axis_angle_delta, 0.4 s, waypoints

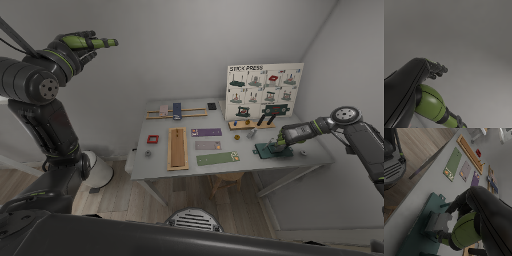R 448 -370 74, 19 3 -98, -18 98 0, 19, tips 15 22 124, 15 68 125, 7 45 63, -10 43 56, -22 42 51. L 492 299 457, 85 -53 -5, -53 -85 4, 96, tips 15 12 123, 21 -106 124, 4 -106 125, -13 -107 122, -28 -104 102. Base. Camera 99 7 578, 63 6 -77, 10 -100 0

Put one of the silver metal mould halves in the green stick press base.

right position: -0.1 0.1 -0.2; gripper: 0.4; thumb: 0.2 1.8 -0.4; index: 0.2 -1.7 -0.5; middle: 0.0 0.0 0.0; ring: 0.0 -0.1 0.0; little: 0.0 0.0 0.0
left position: 0.0 0.0 0.0; rotation: -0.49 -0.87 0.04 0.1
base: 0.0 0.0 0.0
